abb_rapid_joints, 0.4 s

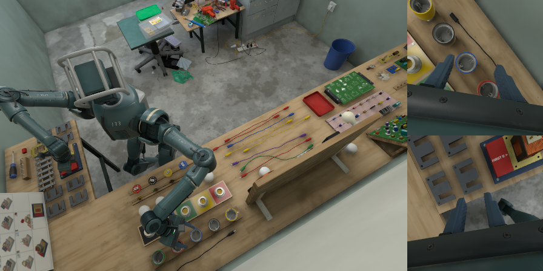R joints 138 24 -125 123 -72 77 -50, 377 -149 172, 21 -31 -93, -75 -66 5, 30. L joints 131 74 -129 98 -111 104 -71, 413 555 179, -5 56 -83, 100 5 -3, 67. Torso joints 316. Base. Camera 404 702 1145, -41 -26 -88, -41 91 -8
T_ROB_R: MoveAbsJ [138.3,24.3,-124.9,123.2,-72.2,76.6,-49.8], vmax, fine, tool0;
T_ROB_R: g_MoveTo 30.4;
T_ROB_L: MoveAbsJ [131.0,73.7,-128.8,97.5,-111.0,103.7,-71.1], vmax, fine, tool0;
T_ROB_L: g_MoveTo 67.4;
Set_torso [316.3];
Set_base [0.0,0.0,0.0];

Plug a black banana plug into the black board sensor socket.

T_ROB_R: MoveAbsJ [138.3,22.9,-130.0,126.4,-74.4,79.7,-34.0], vmax, fine, tool0;
T_ROB_L: MoveAbsJ [124.4,73.4,-126.9,85.4,-112.3,104.9,-65.1], vmax, fine, tool0;
Set_base [-0.1,0.0,0.0];
